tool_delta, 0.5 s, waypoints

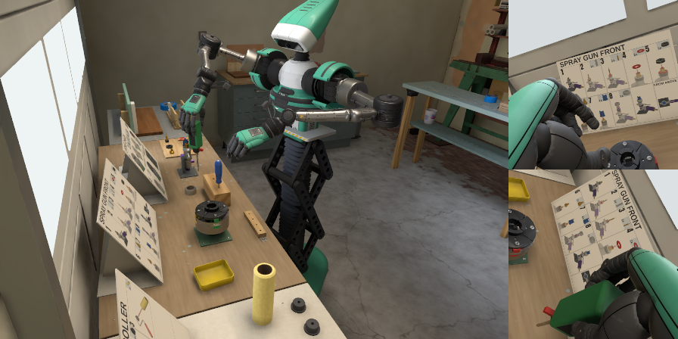R -215 500 1325, -4 100 2, -42 0 -91, 36, tips 18 21 124, 22 72 126, 4 73 126, -14 71 121, -28 67 109. L -54 510 1116, -44 89 14, 79 31 53, 13, tips 15 -27 124, 15 -67 126, 7 -43 74, -10 -41 66, -22 -39 60. Base. Camera 832, 1 45 89, 100 -3 0

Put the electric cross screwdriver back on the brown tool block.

R502502500500500500486t501537486i499478493m500488496r501496499l500501500 L496499501500500500501t500500500i499500500m500500499r500500500l500500499 B492476500
